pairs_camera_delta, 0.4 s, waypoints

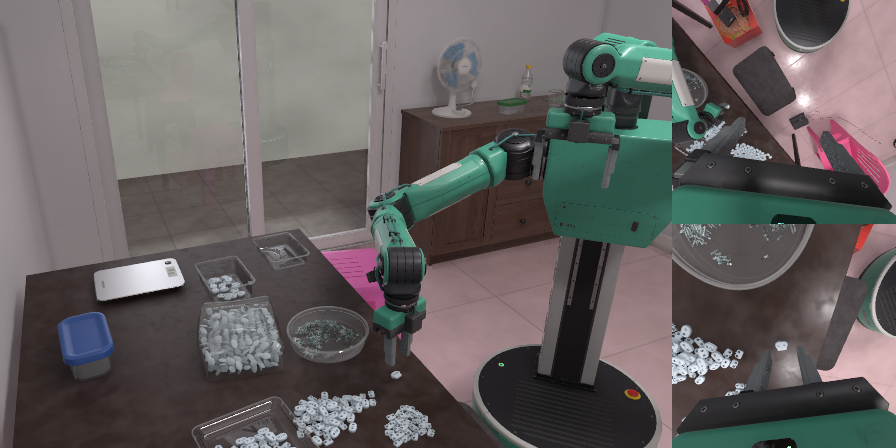R 128 269 1222, -1 91 41, 72 -28 63, 37. L 435 -88 1097, 0 91 41, 93 15 -33, 110. Camera 796, 1 -91 -41

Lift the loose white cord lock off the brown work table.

R: position x=-6 y=+40 z=+17 rotation rx=-0.3 ry=+1.6 rz=+1.0 | L: position x=+0 y=+0 z=+0 rotation rx=+0.0 ry=+0.0 rz=+0.1
